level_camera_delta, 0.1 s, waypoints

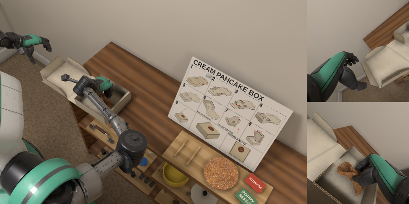R -231 1134 822, 0 100 0, 44 0 90, 8, tips 15 31 125, 21 53 126, 4 55 125, -13 48 122, -27 49 110. L -504 1050 979, 5 100 6, -63 8 -77, 74, tips 15 -2 125, 21 -91 125, 4 -91 125, -13 -92 122, -28 -94 108. Base. Camera 1948, 0 82 57, 100 0 0

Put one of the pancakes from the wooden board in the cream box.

R500498500500500499575t499456495i501548497m499551496r496554497l491548494 L500500500500500500501t500500500i500500500m500500500r500500500l500500500 B500500500
